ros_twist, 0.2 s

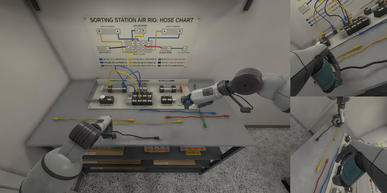R 521 -262 195, 37 -6 -93, 9 100 -3, 45, tips 21 25 153, 34 91 155, 9 91 155. L 449 205 40, 5 -4 -100, -100 -9 -4, 0, tips 24 -47 134, 28 -65 136, 9 -54 83. Base. Head 0 45. Camera 117 0 666, 71 0 -71, 0 -100 0

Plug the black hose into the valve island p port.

right_twist: {linear: {x: 0.000, y: 0.000, z: 0.000}, angular: {x: 0.00, y: 0.00, z: 0.00}}
right_gripper: {position: 0.045}
right_thumb: {thumb_x: 0.000, thumb_y: 0.000, thumb_z: 0.000}
right_index: {index_x: 0.000, index_y: 0.000, index_z: 0.000}
right_middle: {middle_x: 0.000, middle_y: 0.000, middle_z: 0.000}
left_twist: {linear: {x: 0.037, y: -0.020, z: 0.097}, angular: {x: -0.62, y: 0.10, z: -0.07}}
left_gripper: {position: 0.000}
left_thumb: {thumb_x: 0.000, thumb_y: 0.000, thumb_z: 0.000}
left_index: {index_x: 0.000, index_y: 0.000, index_z: 0.000}
left_middle: {middle_x: 0.000, middle_y: 0.000, middle_z: -0.006}
cmd_vel: {linear: {x: 0.000, y: 0.000}, angular: {z: 0.00}}
head: {pan: 0.00, tilt: 0.00}
